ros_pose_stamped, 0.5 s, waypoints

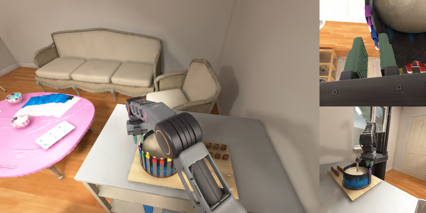R 445 357 958, -31 -10 -95, 32 -95 -1, 20. Base. Camera 23 181 1573, 74 12 -66, 16 -99 0
pose: {position: {x: 0.4454, y: 0.3569, z: 0.9582}, orientation: {x: 0.973, y: 0.162, z: -0.163, w: 0.023}}
gripper: {position: 0.0197}
base: {forward: 0.0000, left: 0.0000, turn_left: 0.000}

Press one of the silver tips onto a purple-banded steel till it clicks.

pose: {position: {x: 0.4219, y: 0.2826, z: 1.0314}, orientation: {x: 0.947, y: 0.296, z: -0.121, w: 0.037}}
